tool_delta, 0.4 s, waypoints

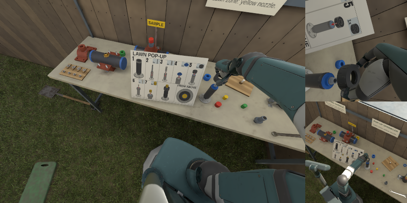R 357 443 392, 39 92 8, -18 0 98, 33, tips 15 11 124, 16 74 125, 6 45 63. Base. Camera 658, 0 88 48, 100 0 0

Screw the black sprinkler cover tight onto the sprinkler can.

R502498513500499500485t501517498i502483497m500500500 B500500500
